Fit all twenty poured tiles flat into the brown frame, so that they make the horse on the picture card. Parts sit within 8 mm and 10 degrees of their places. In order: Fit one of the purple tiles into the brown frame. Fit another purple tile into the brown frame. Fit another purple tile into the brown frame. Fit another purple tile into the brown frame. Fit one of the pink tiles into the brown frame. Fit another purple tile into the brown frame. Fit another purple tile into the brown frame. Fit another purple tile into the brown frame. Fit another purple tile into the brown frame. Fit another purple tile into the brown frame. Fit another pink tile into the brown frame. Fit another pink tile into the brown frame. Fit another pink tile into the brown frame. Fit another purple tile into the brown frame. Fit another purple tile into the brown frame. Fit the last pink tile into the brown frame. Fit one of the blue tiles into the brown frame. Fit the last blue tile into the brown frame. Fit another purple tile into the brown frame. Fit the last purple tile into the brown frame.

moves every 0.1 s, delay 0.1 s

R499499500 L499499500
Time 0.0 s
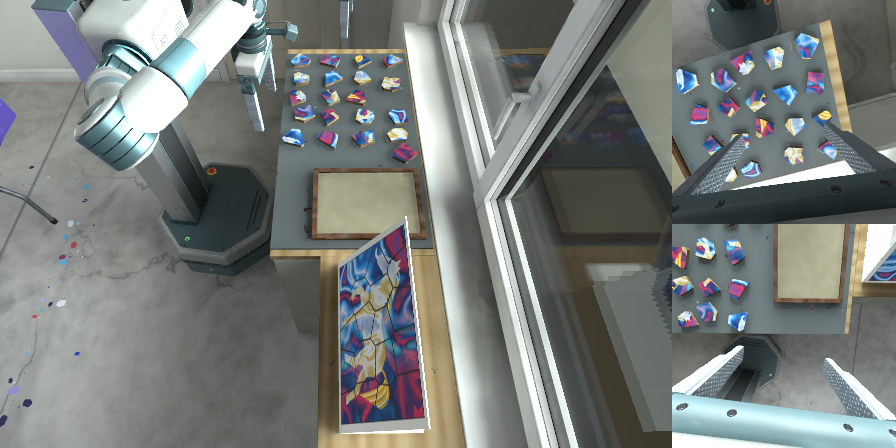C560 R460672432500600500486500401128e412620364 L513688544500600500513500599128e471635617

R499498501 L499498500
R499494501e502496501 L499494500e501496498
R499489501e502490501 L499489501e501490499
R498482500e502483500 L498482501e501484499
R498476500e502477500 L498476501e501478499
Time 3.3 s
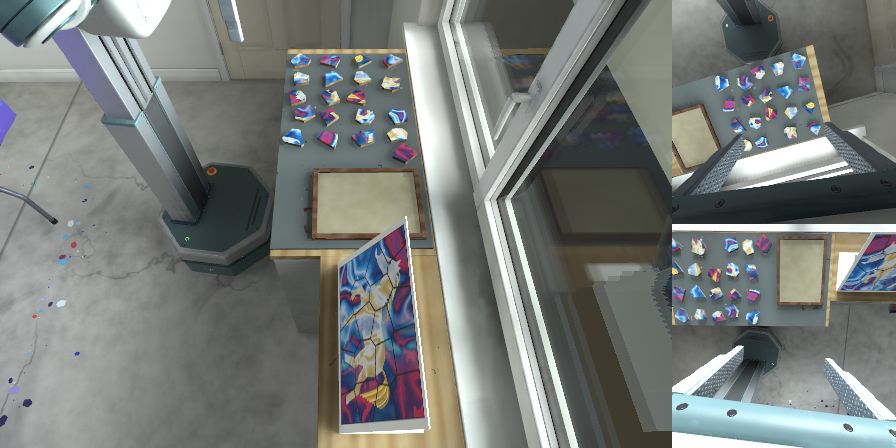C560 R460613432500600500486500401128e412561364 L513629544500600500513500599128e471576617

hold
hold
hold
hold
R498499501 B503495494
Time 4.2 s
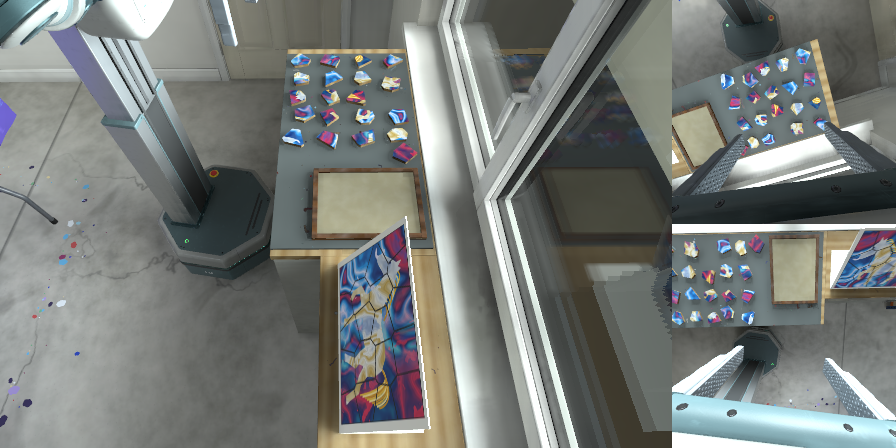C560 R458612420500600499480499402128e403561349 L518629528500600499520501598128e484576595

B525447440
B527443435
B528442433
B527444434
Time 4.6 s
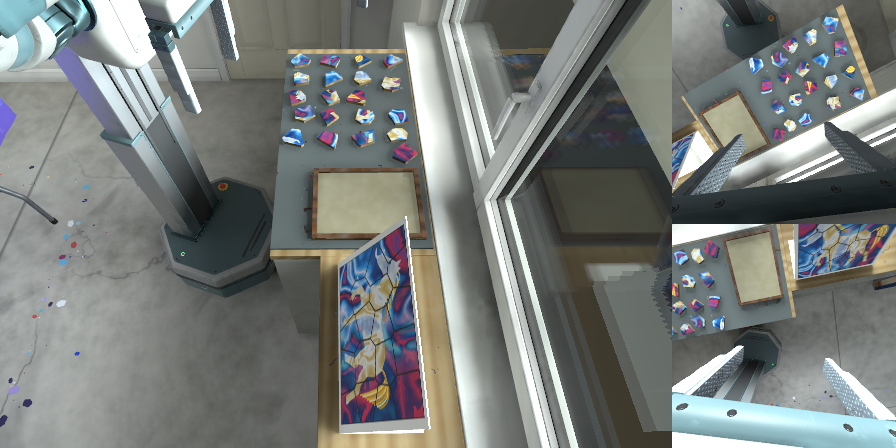C560 R449613380499600500464500407128e385561326 L526629478499600500535500594128e500576558

B525447437
B523452443
B520459453
B516469464
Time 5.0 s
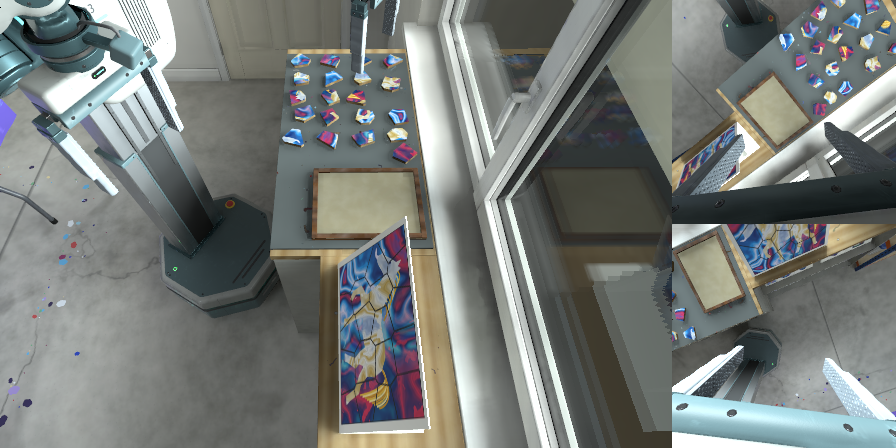C560 R427613337500600501446500416128e352560295 L522629417500600501554500584128e514575497

B511480476
B505491489
hold
hold
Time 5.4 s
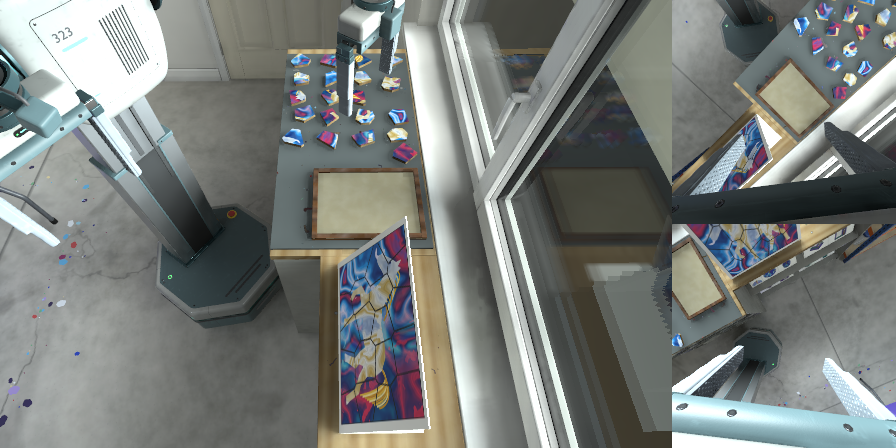C560 R419613325500600501441501419128e345560289 L519629399500600501558499581128e516576485

hold
hold
hold
hold
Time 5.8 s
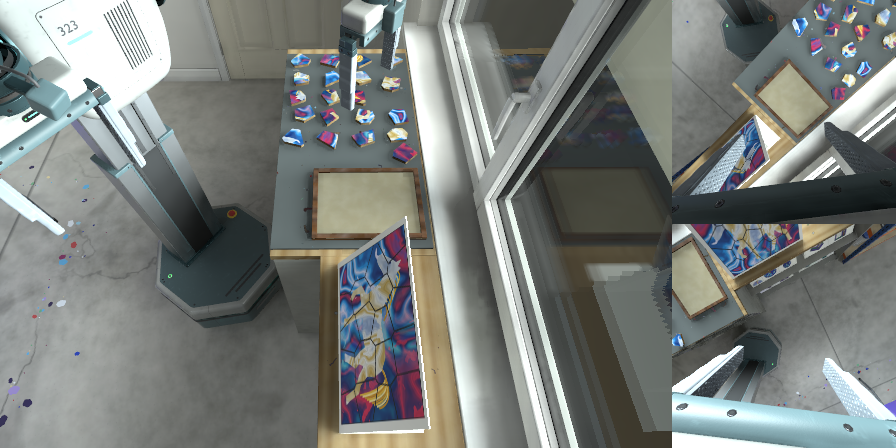C560 R420612327500600500441500419128e345561289 L520629401500600500558500581128e516576484

hold
hold
hold
hold
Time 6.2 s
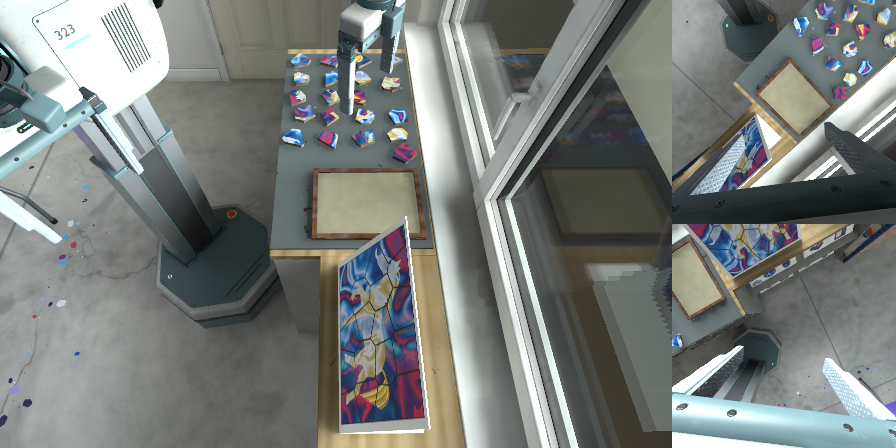C560 R420613326500600500441500419128e345560289 L519629400500600500558500581128e516576484

hold
hold
hold
L497503507500496500478
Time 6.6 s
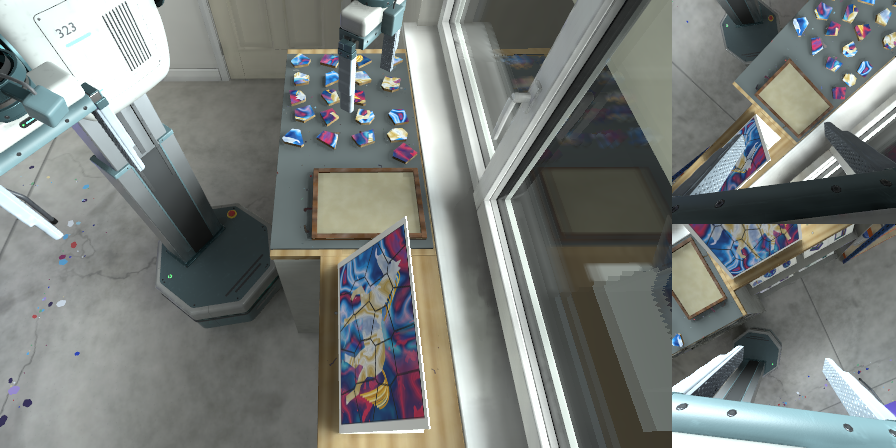C560 R420613326500600500441500419128e345560289 L519629400500600500558500581128e516576484

L496508516500491500460
L493518532500481500463
L490527546500472500472
L488537559500463500500
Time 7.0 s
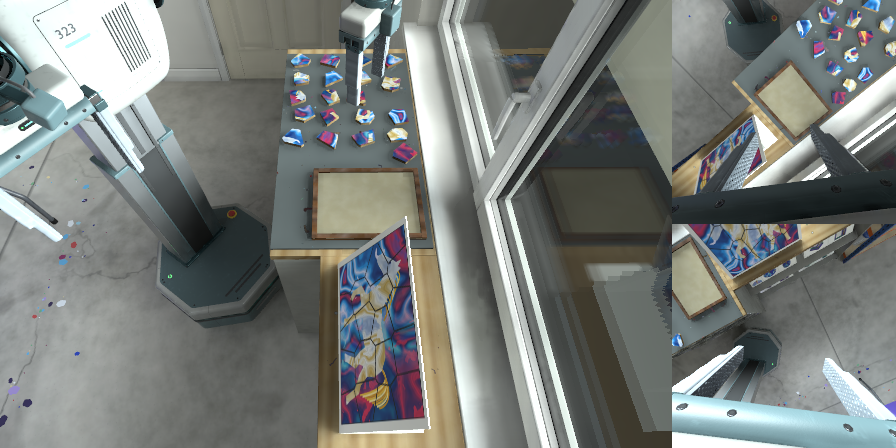C560 R420613326500600500441500419128e345560289 L518632406500600500548500588070e516578492

L486542566500458500500
L484546570500455500500e490524568
L483548571500454501500e486527568
L483550570500454501500e482528568
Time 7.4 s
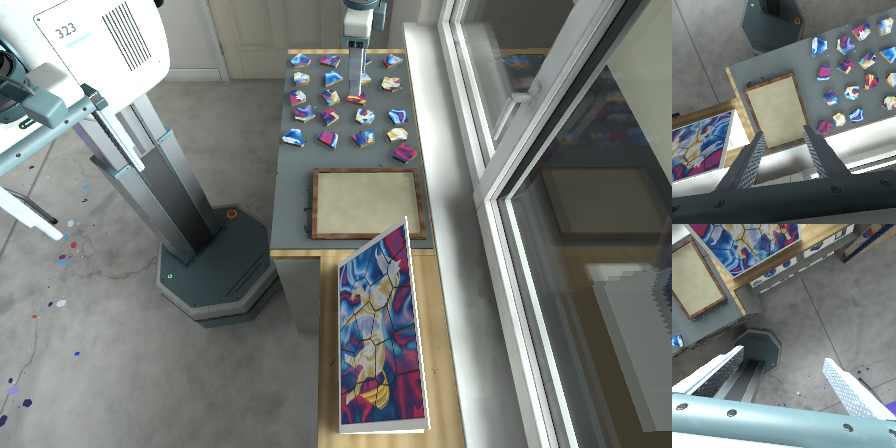C560 R420613327500600500441500419128e345561289 L515646426501600500504500600062e514586514

L483551569500454501500e478531567
L483553568500454501500e474532564
L484554566500453500500
L484556565500453500500
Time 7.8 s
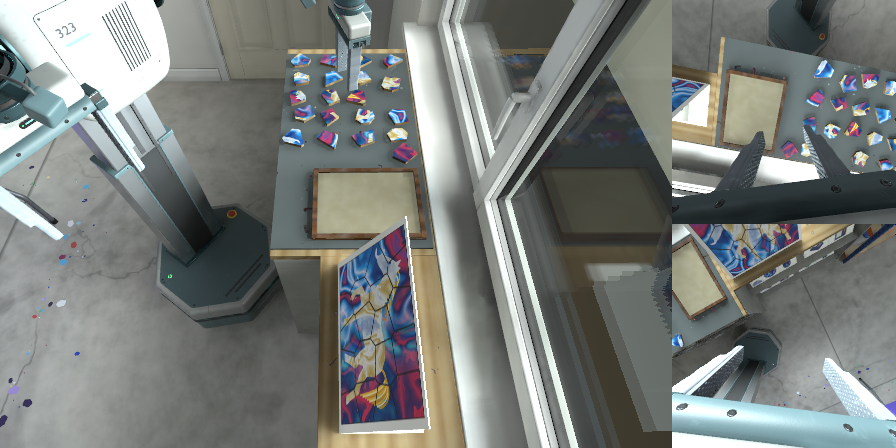C560 R420613327500600500441500419128e345561289 L510663448500600500455500589062e506596536

L485557564500453500500
L485559562500454500500
L485560560501454500500
L486563557501454500500
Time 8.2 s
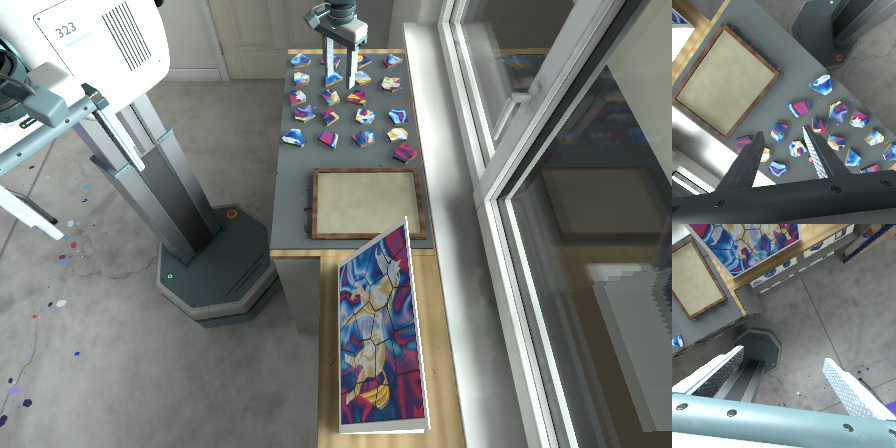C560 R420613327500600500441500419128e345561289 L506682468500600500416500555062e493606554

L486565554500454500500
L487568551500454500500
L488571548500453500500
L490574542500453500500
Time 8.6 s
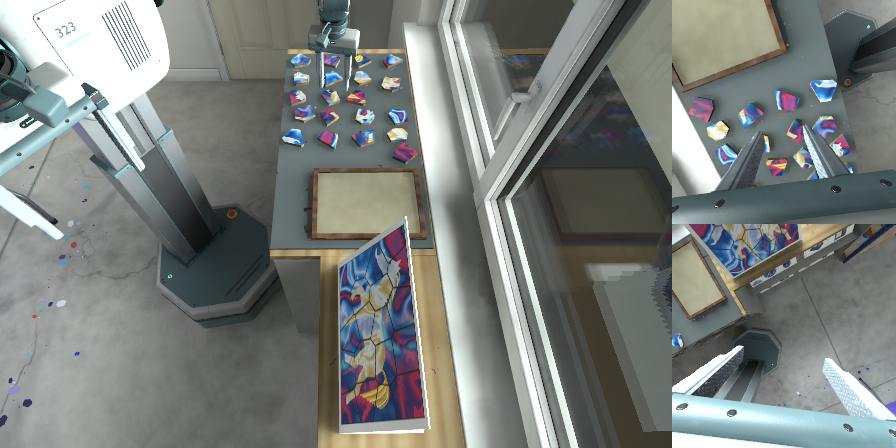C560 R420613327500600500441500419128e345561289 L502703485500600500400500507062e482611565

L491576536500456500500
L493575528500467499500
L494570520500480499500
L495555512
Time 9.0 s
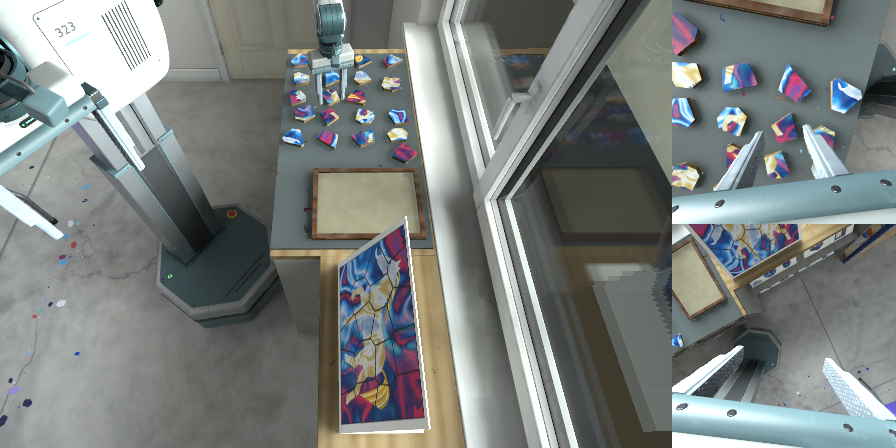C560 R420613327500600500441500419128e345561289 L500728497499600500407499463062e483614564

L496539507
L497522503
hold
hold
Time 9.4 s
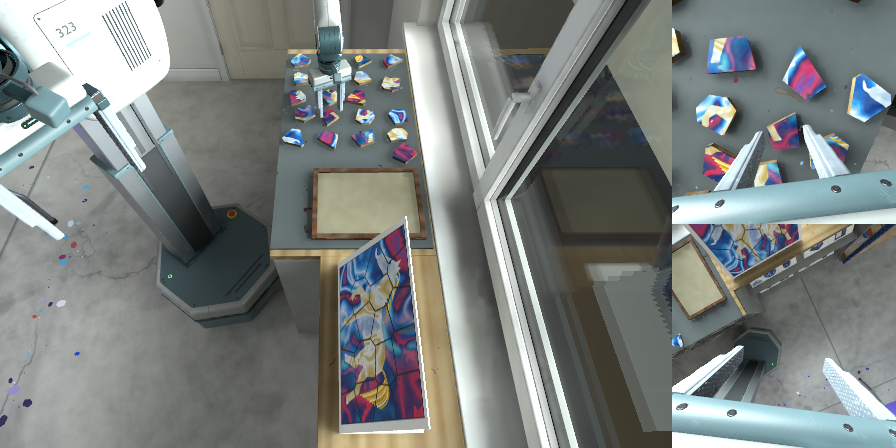C560 R420613327500600500441500419128e345561289 L499741499500600500409500458062e486616561

hold
hold
hold
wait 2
L499498500
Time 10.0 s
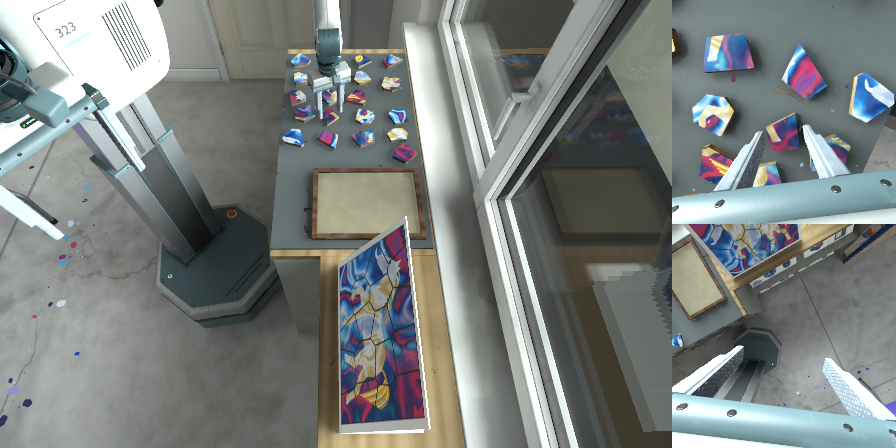C560 R420613327500600500441500419128e345561289 L499741499500600500409500458062e486617561

hold
L498498500
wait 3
L502504499
L504508498500499500500
L504510498
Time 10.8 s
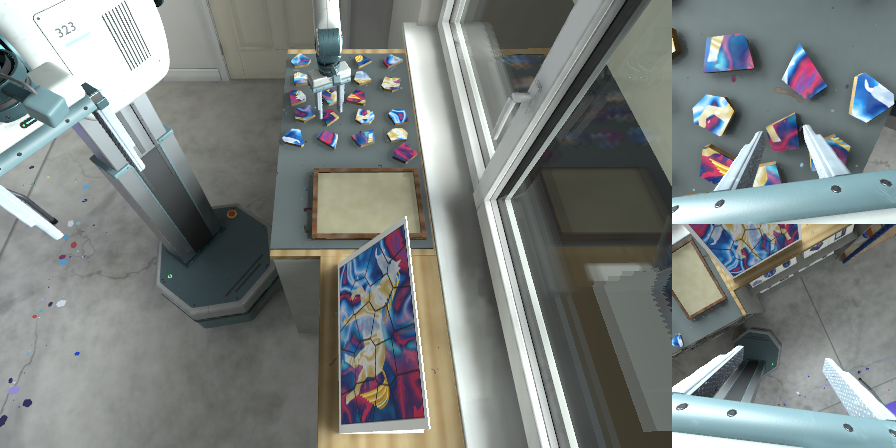C560 R420613327500600500441500419128e345561289 L500742499500600500409500458062e487617560

L502509499
L500508500
L499507500
L499504500
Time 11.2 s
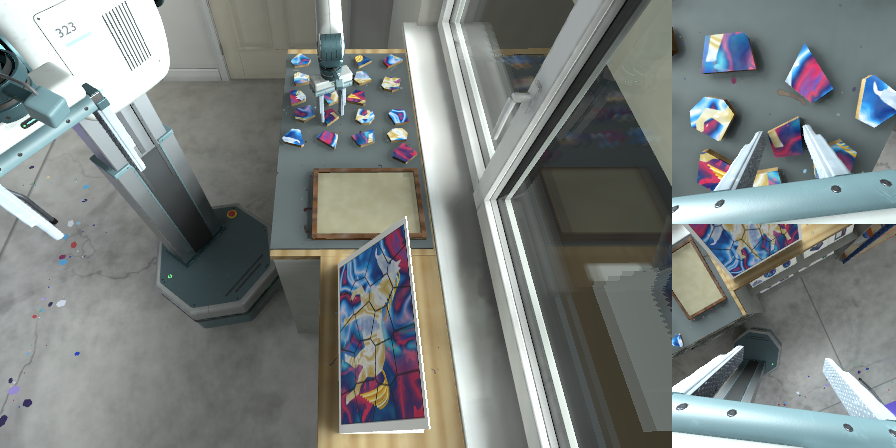C560 R420613327500600500441500419128e345561289 L501745499500600500410500457062e489618558

L499502500500500500460
L499500500500500500460
L499499500500500500460
L499499500500500500490
L499498500500500500490
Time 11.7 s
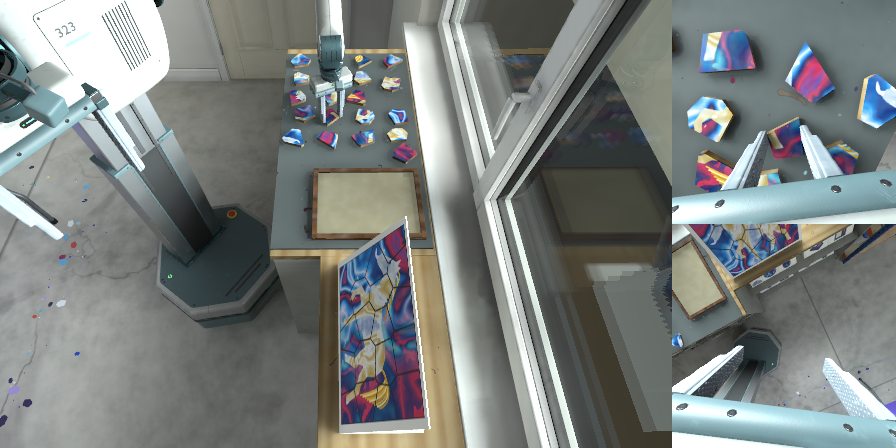C560 R420613327500600500441500419128e345561289 L501746499500600500410500457052e489618558

L499492499500500500490
L501484496500497500500
L508475483500488500500
L517471467500476500500
L528474449501463500500
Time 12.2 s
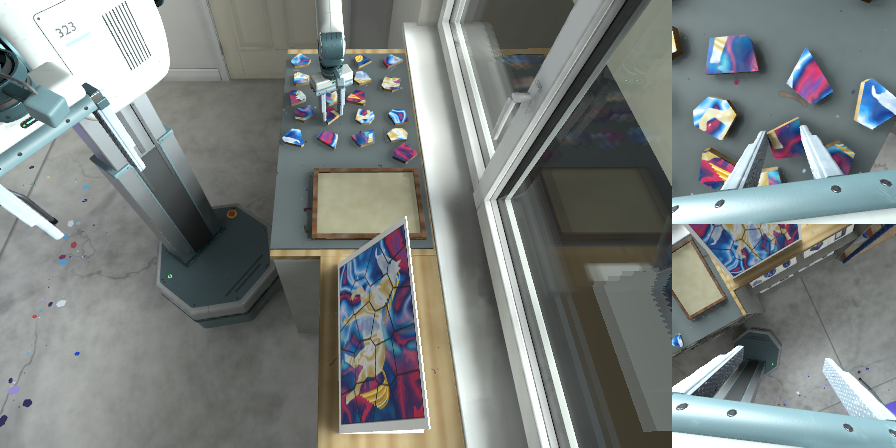C560 R420613327500600500441500419128e345561289 L502741496500600500413499451052e489617558

L535481436501453500500
L539487428501448500500
L540491425500445500500e543511439
L541492425500445499500
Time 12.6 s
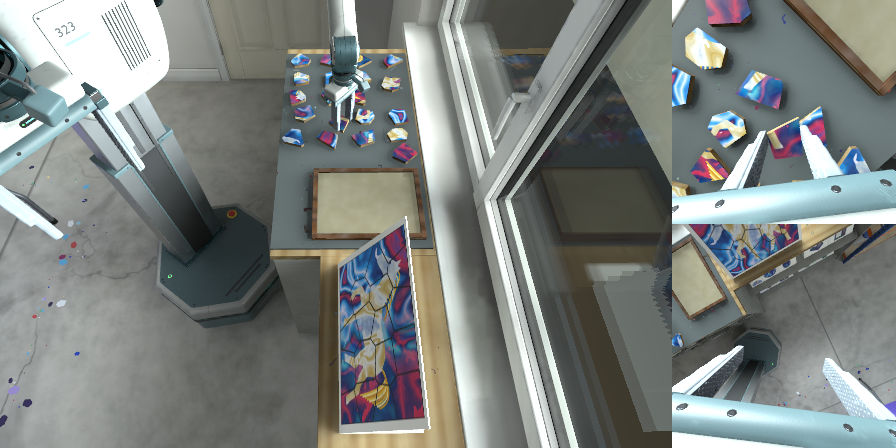C560 R420613326500600500441500419128e345561289 L513735476499600500447500415052e501621543

L541493425500444499500
L541494425500444499500
L541496424500444499500e529514427
L541498424500444499500e525514425
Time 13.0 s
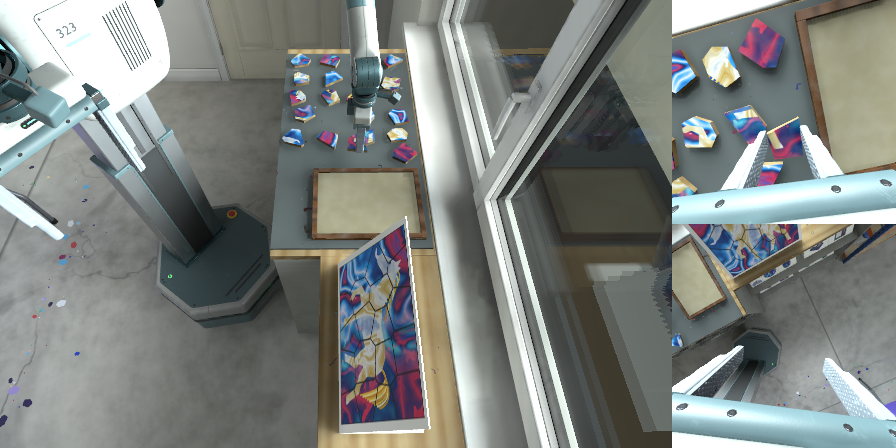C560 R420613327500600500441500419128e345560289 L527734452499600500506500400052e512625522

L541500423500444499500
L541502424500443499500
L541504424500443499500
L541504425500444499500
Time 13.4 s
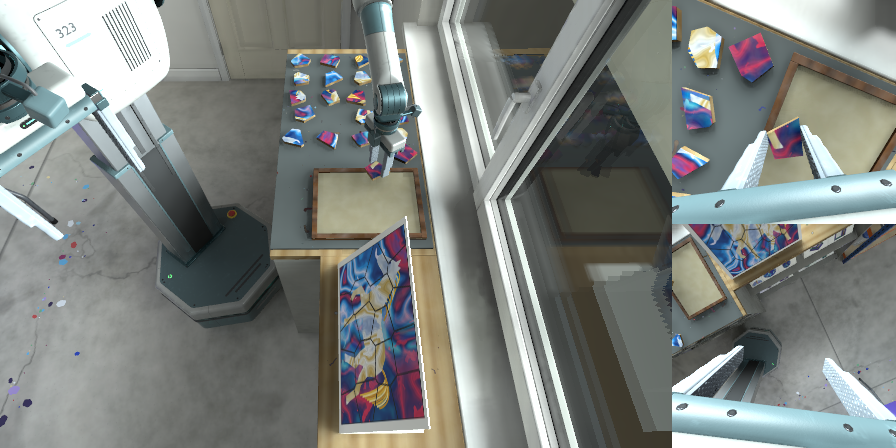C560 R420613326500600500441500419128e345560289 L540734428499600501563501423052e517630497

L541505425500445498500
L538505429500447498500
L535507436500452498500
L526508452500463498500
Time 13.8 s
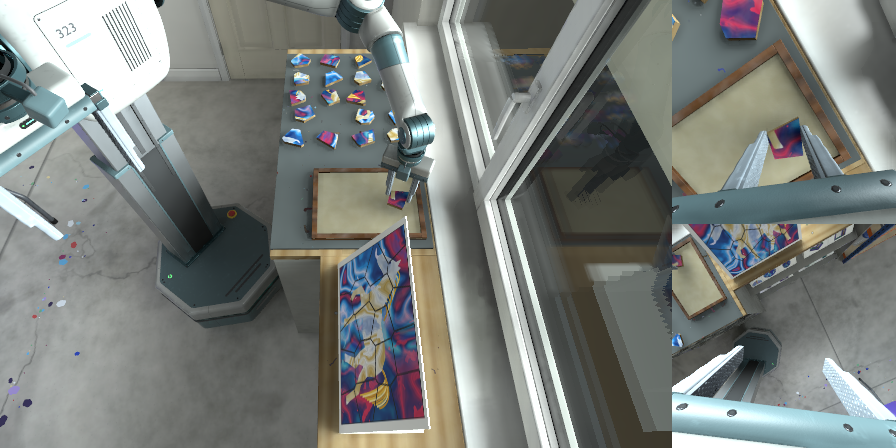C560 R420613326500600500441500419128e345560289 L553736404499600501596501472052e516636470

L517509469500475498500
L509507485
hold
hold
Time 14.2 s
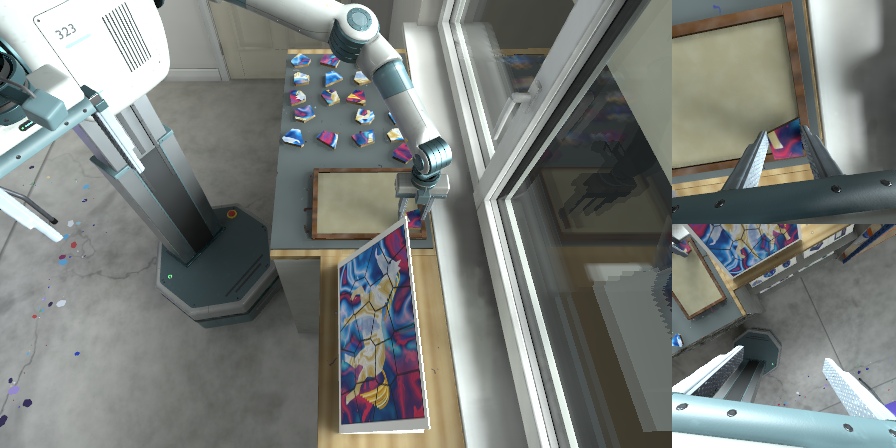C560 R420613326500600500441500419128e345560289 L558739393499600501600501499052e513639459

hold
hold
hold
hold
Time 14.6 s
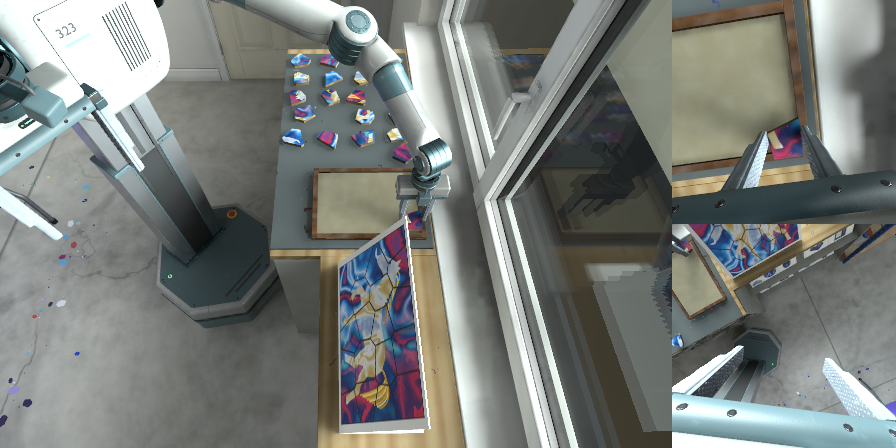C560 R420613326500600500441500419128e345560289 L559739393500600500600500500052e513640458

hold
L499498502
L499498503
hold
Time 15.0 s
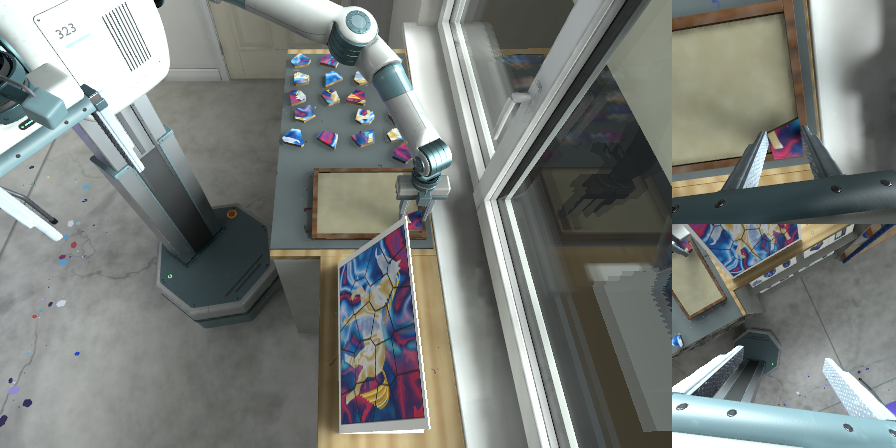C560 R420613326500600500441500419128e345560289 L559739393500600501600500500052e513640458

hold
hold
L498501501499499500500
L497503501
L496505501
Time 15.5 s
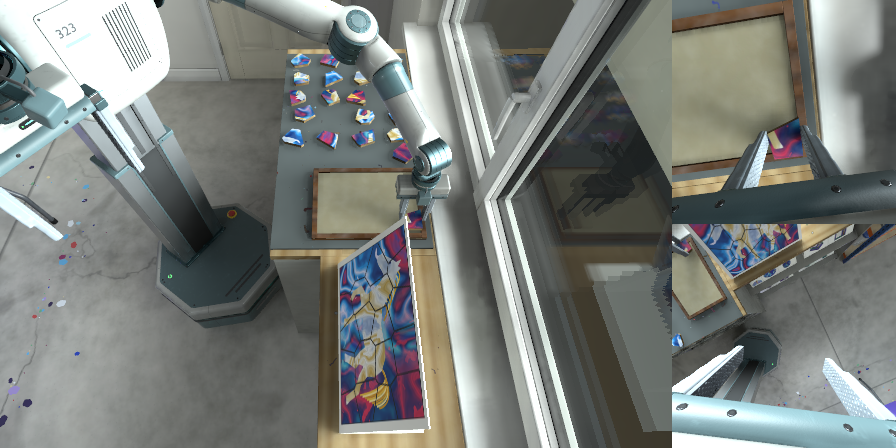C560 R420613326500600500441500419128e345560289 L559739393500600500600500501052e513640459

L497505501
L498504500
L500503500
L500503500
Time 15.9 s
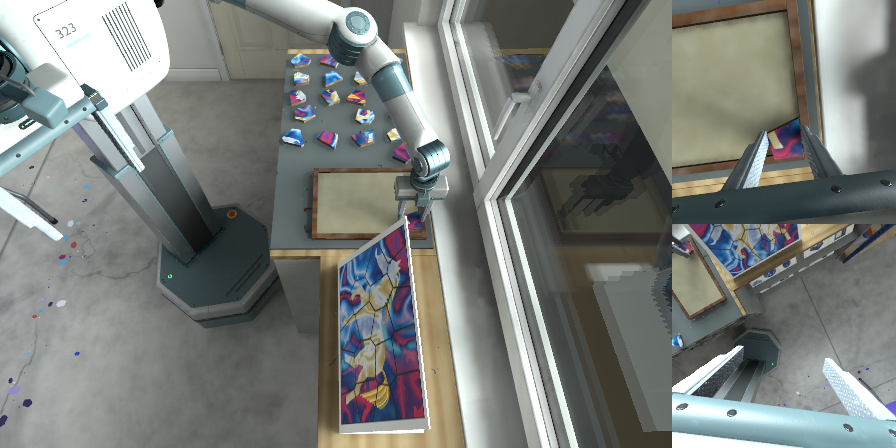C560 R420613326500600500441500419128e345560289 L558741393500600500600500501052e513641458

L500504500
L499504501
L499503501
hold
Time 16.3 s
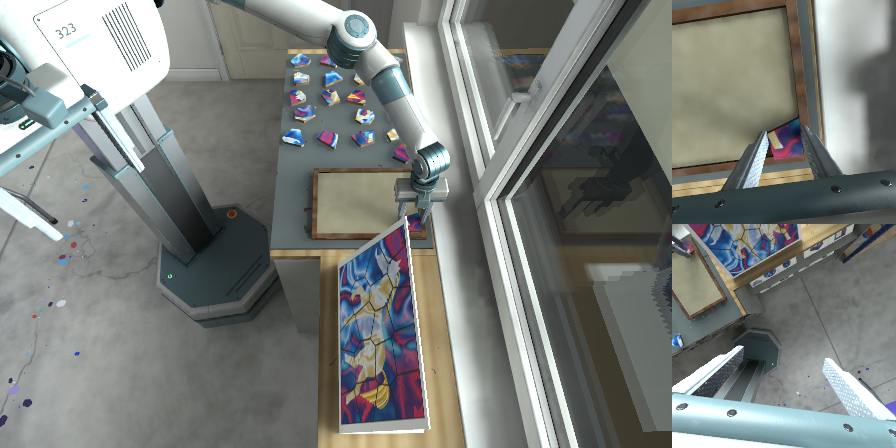C560 R420613326500600500441500419128e345560289 L559743393500600500600500501052e512642457

hold
hold
L499499501500500500510
L499499501500500500508
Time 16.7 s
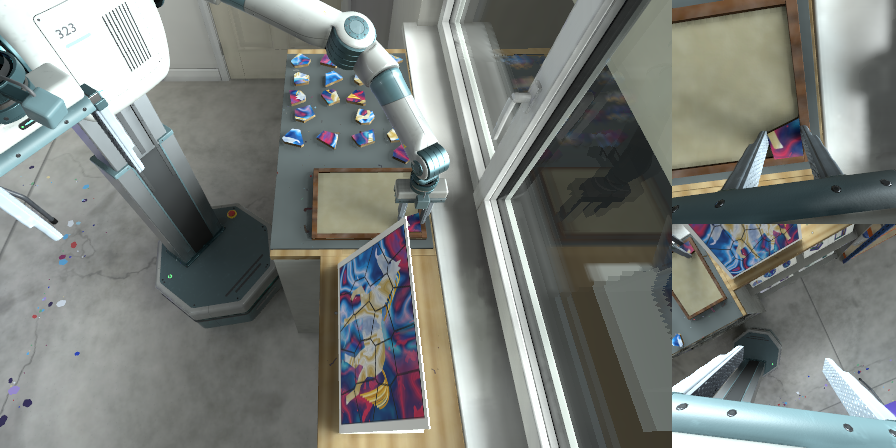C560 R420613326500600500441500419128e345560289 L559743393500600500600500501052e512642457

hold
hold
L498498502
L498492503
L497485508500502500500
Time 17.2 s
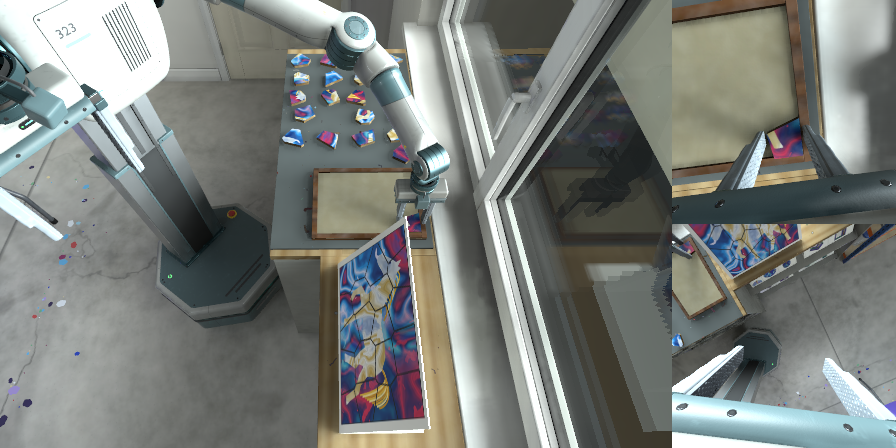C560 R420613326500600500441500419128e345560289 L559743393500600500600500501060e512642457

L493480524500509500500e512483530
L488478543500517500504
L483482563500525500500
L478487576500530501504
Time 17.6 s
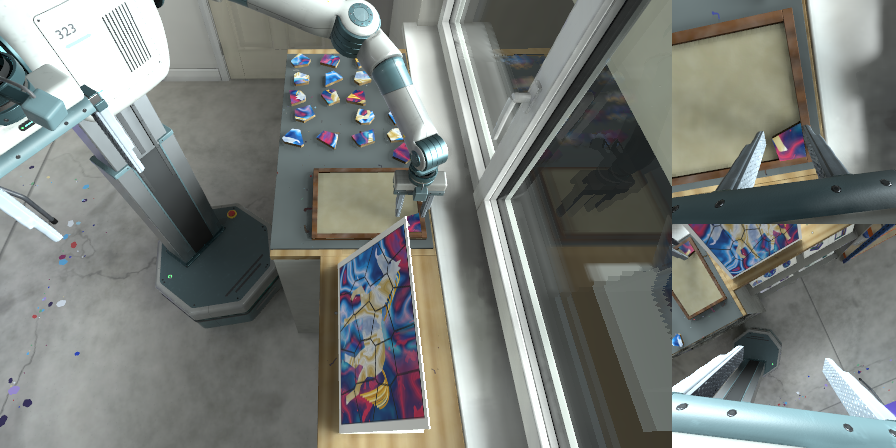C560 R420613326500600500441500419128e345560289 L557739398501600500600499493063e515637466

L476490583500533501500
L475492585500534501503
L475493586500535501500
L474494585500535501500
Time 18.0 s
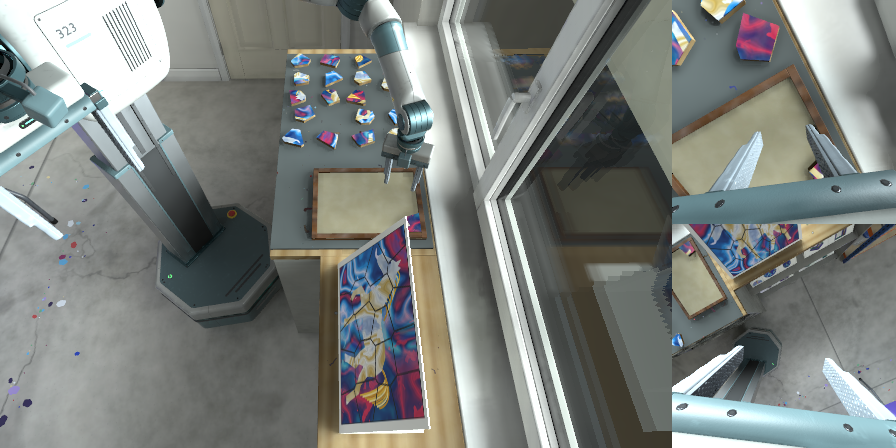C560 R420613327500600500441500419128e345561289 L551735423501600500592499460070e518631494

L474495586500535501500
L474497585500534501500e478485572
L475498585500534501500e474485569
L475499585501534501500e471485565
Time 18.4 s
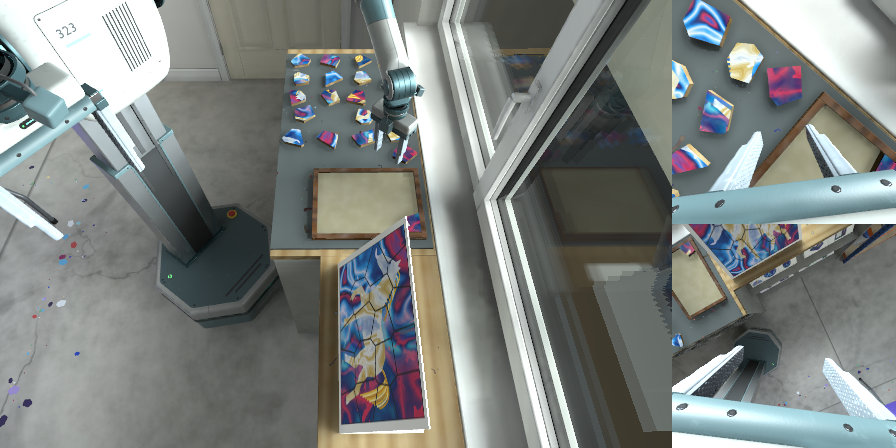C560 R420613327500600500441500419128e345560289 L543734453500600499567499426070e510625525

L475501585500534500500e468485562
L475503584500534500500
L475504584500534500500
L474504584500534500500
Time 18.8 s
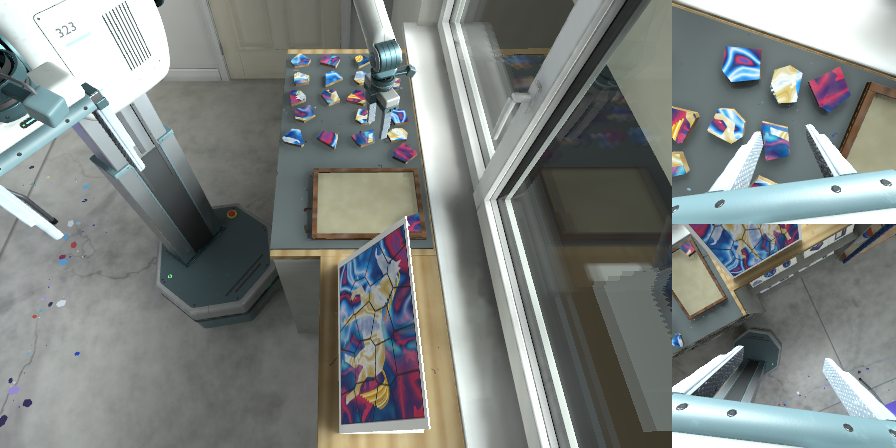C560 R420613327500600500441500419128e345560289 L536734480500600499535499406070e499620546

L475504584501534500500
L475505583500534500500
L477507578500533500500
L479509571500529500500
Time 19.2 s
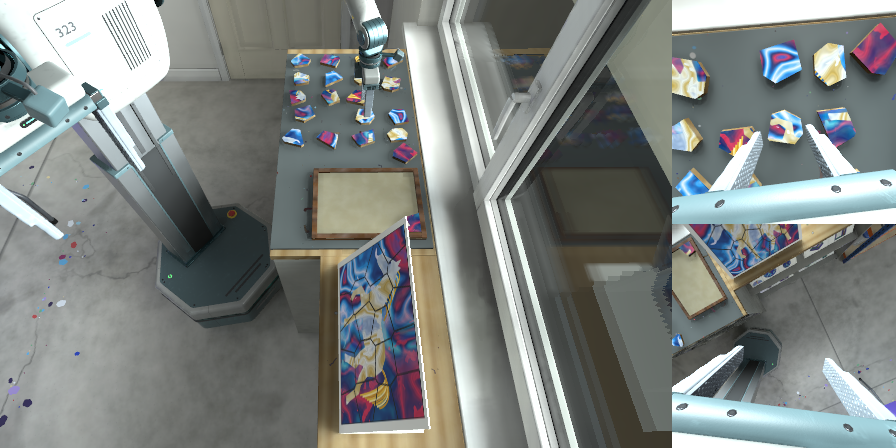C560 R420613327500600500441500419128e345560289 L529736504500600499502499400070e489617559

L484512552501522500500
L489514533501514500500
L494511516
hold
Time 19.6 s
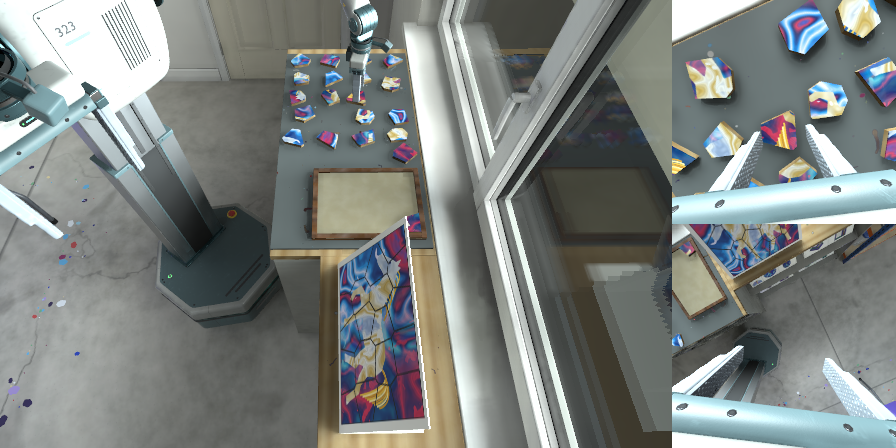C560 R420612327500600500441500419128e345561289 L524740524500600500474500403070e481613566

hold
hold
hold
hold
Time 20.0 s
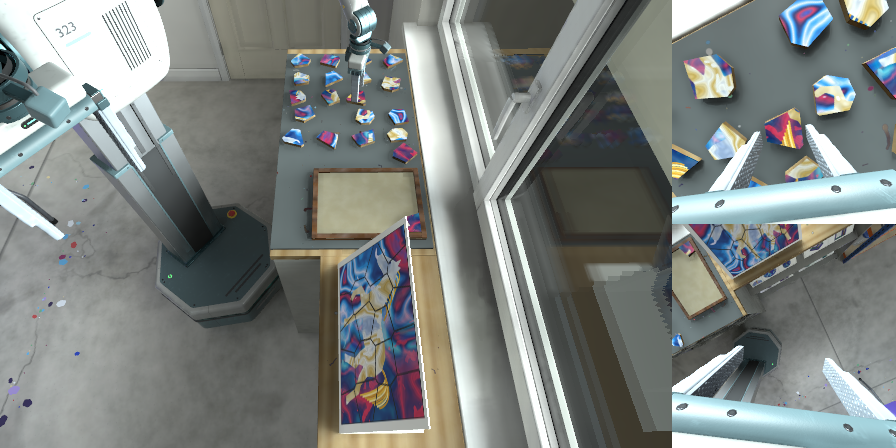C560 R420613327500600500441500419128e345561289 L524742525500600500473500404070e481614566

hold
L499499499
L498499498
hold
hold
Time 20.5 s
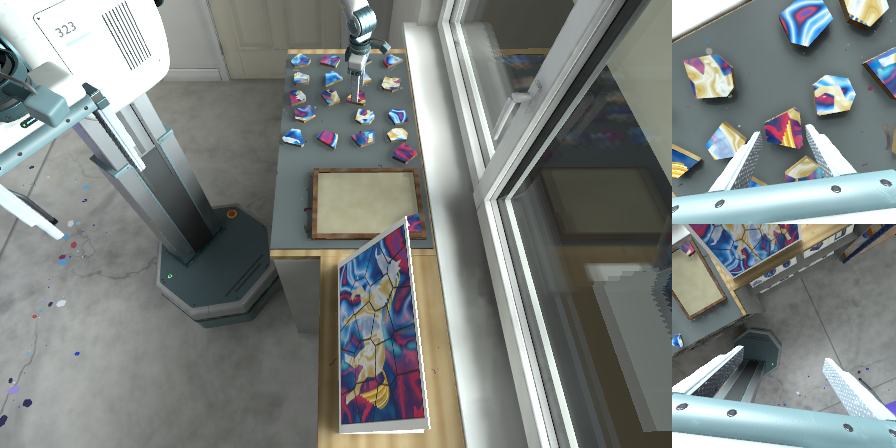C560 R420613327500600500441500419128e345561289 L524742524500600500473500404070e481614566

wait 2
L501502501
L502506501
L502508501
L501508500
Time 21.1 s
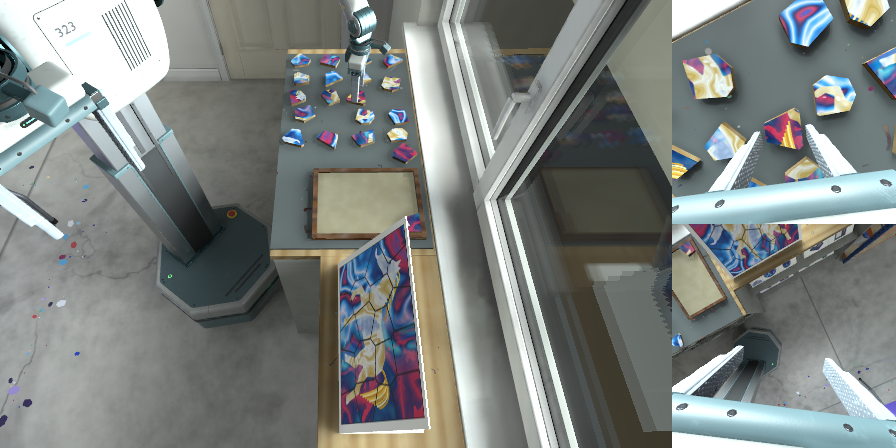C560 R420613327500600500441500419128e345561289 L524743524500600500473500404070e482614565

L500507501
L499506500
hold
L498501499500500500460
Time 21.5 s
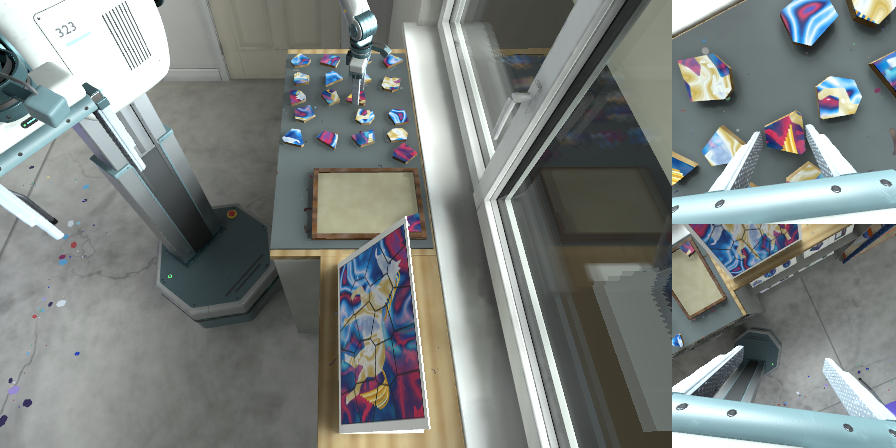C560 R420613327500600500441500419128e345561289 L525746525500600500473500404070e483615564

L498500500500500500460
L499499500500500500460
L499499500500500500490
L499498500500500500490
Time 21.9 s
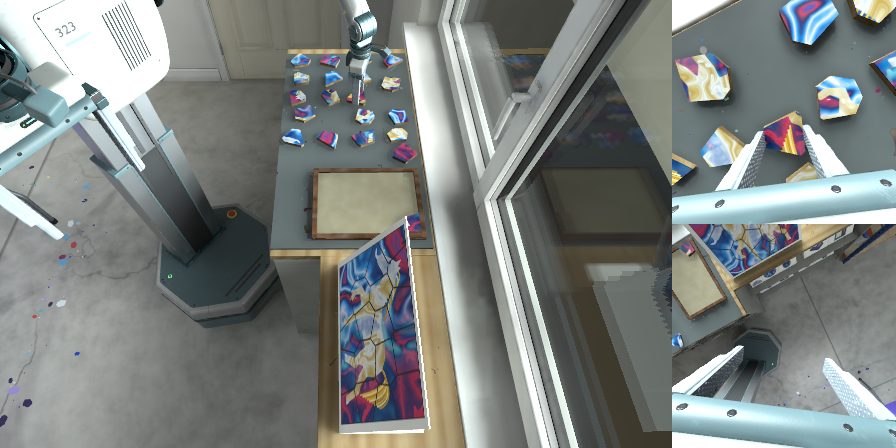C560 R420613327500600500441500419128e345561289 L525746524500600500473500404060e483615564

L499492499500500500490
L500484495500501500500
L504475479500506500500
L510470460500511500500
L516474440500518500500
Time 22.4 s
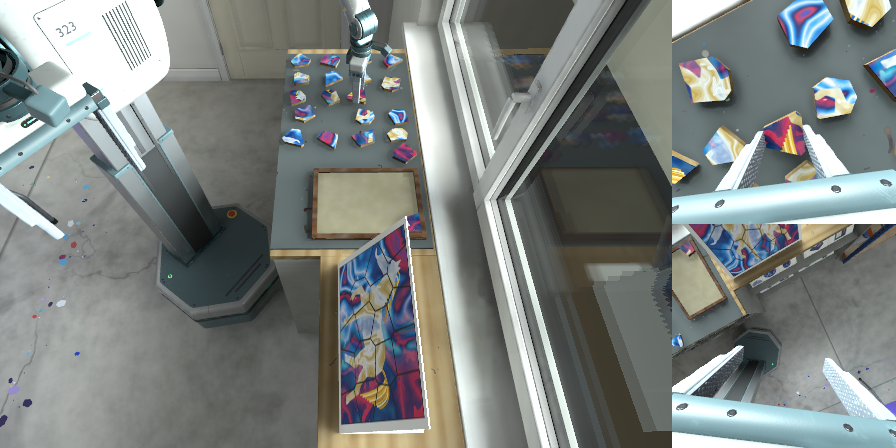C560 R420613327500600500441500419128e345561289 L525741521500600500470500405060e483614565

L520481426500522500500e535510467
L522487418500525500500
L523490415500526499500
L522491415500526499500
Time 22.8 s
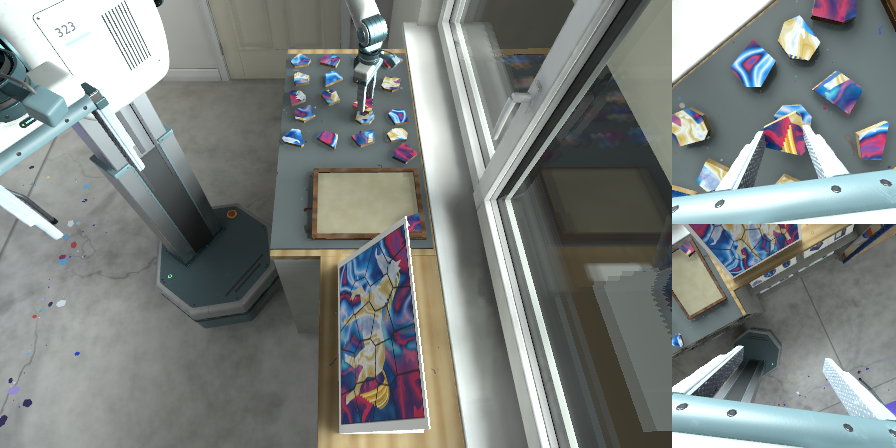C560 R420613327500600500441500419128e345561289 L532735498499600500448500414060e494618553

L522493415500526499500
L522494414499526499500
L522496413499526500500e539513429
L522498413500526500500e536511425
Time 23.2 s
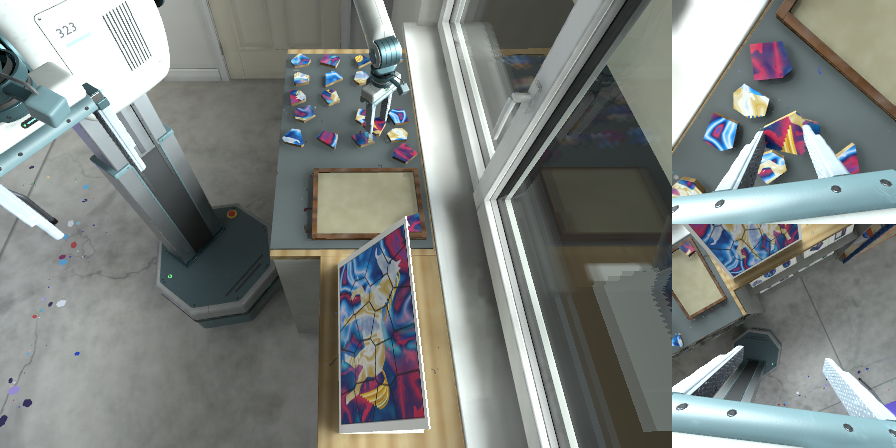C560 R420613327500600500441500419128e345560289 L538734475500600500428500430060e504622539

L523500413500526499500e532511421
L523502414500526499500
L522503414500526499500
L522503414499526499500
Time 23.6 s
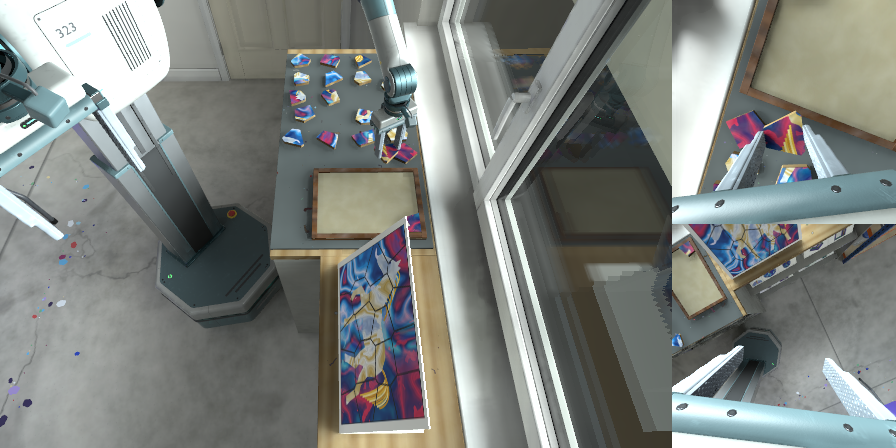C560 R420613326500600500441500419128e345560289 L547734444499600500410499457060e516626508

L522504414499526499500
L521505419499524499500
L519506426499522499500
L514508444500517499500
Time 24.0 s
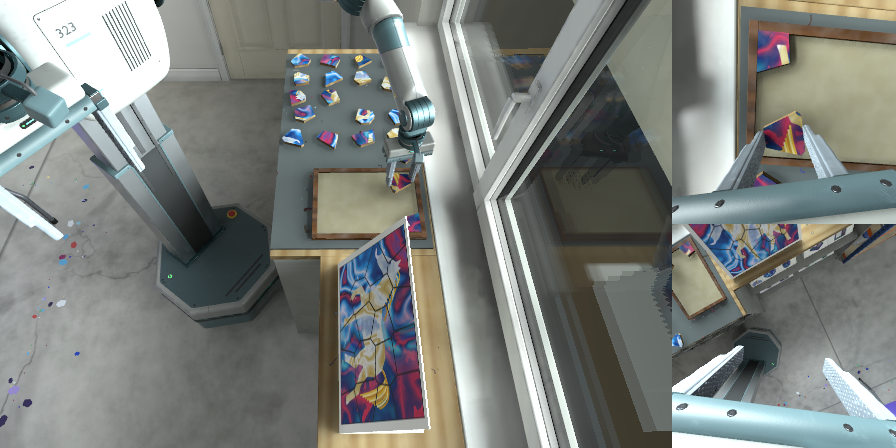C560 R420613326500600500441500419128e345560289 L554736417499600500401499483060e518632482

L509509462500512499500
L504507481
hold
L500501499
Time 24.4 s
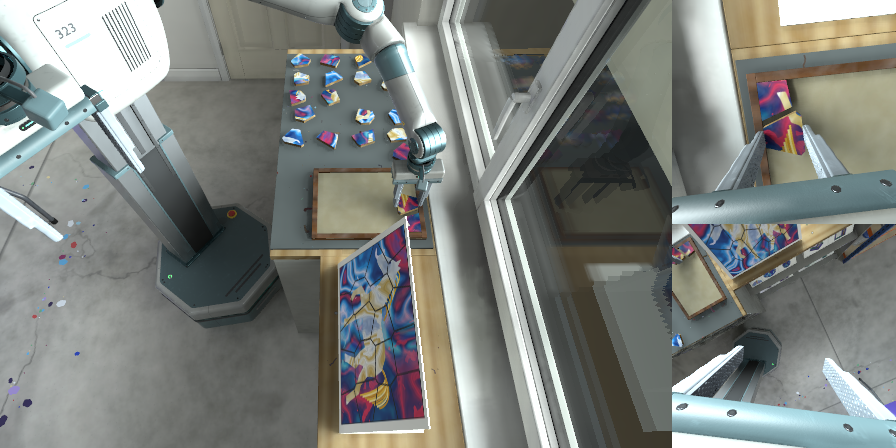C560 R420613326500600500441500419128e345560289 L557739404499600500400499496060e517635471

hold
hold
hold
hold
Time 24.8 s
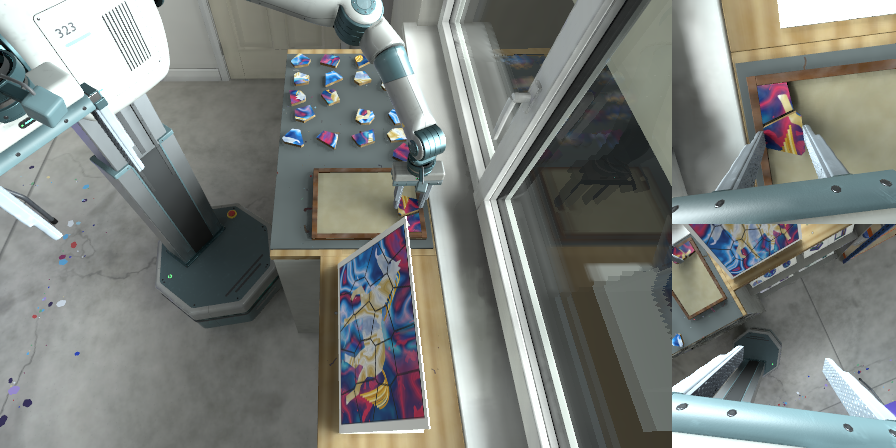C560 R420613326500600500441500419128e345560289 L557739404500600500400500497060e516635470

hold
L499498502
hold
hold
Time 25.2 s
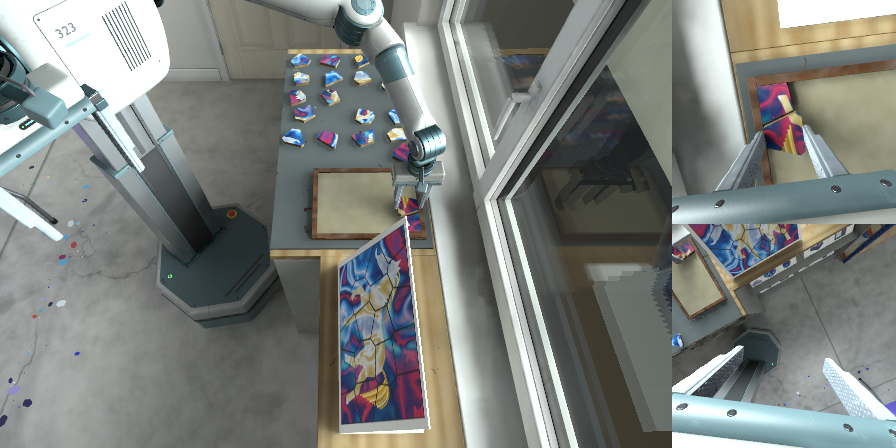C560 R420613326500600500441500419128e345560289 L557739404500600500400500497060e516635470

L499499502
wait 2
L500502501
L501504501500501500500
L500506501
